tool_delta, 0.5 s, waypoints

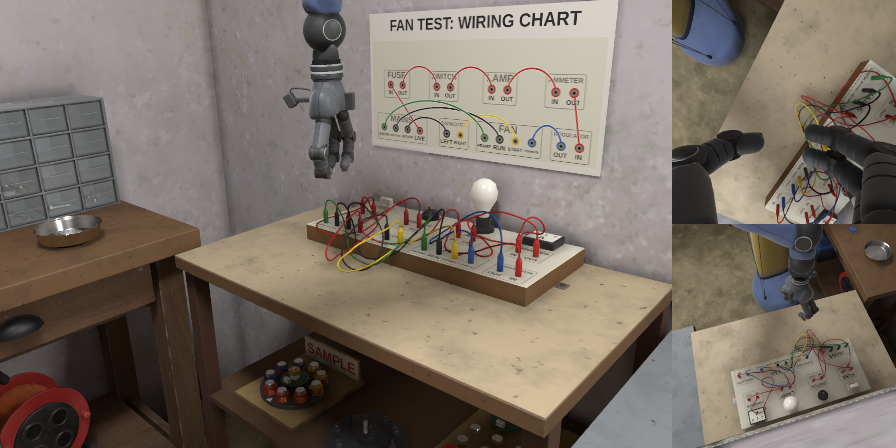R -18 269 1108, 1 100 1, 30 -1 96, 45, tips 0 -34 159, 15 33 160, -15 33 160. Base. Camera 496, -1 32 95, 100 4 0

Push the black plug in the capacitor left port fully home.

R500497499501500500500t500499500i500500500m500499500 B500500500
